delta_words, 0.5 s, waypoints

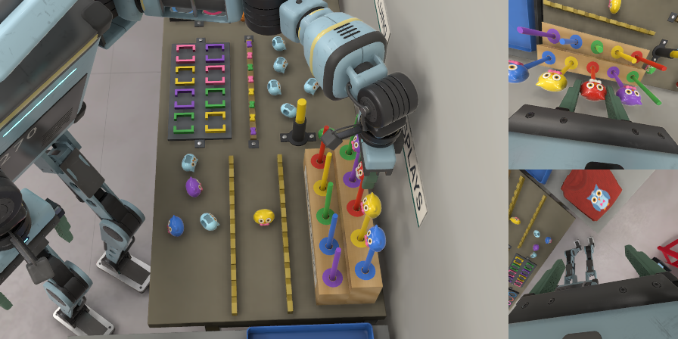R -301 809 340, 0 100 0, -56 0 -83, 110. L 210 971 597, 0 100 0, -3 0 100, 43. Camera 1206, 0 85 53, 100 0 0

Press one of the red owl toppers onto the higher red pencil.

R right 0 tipaway 0 L right 1 down 11 near 1 close 10
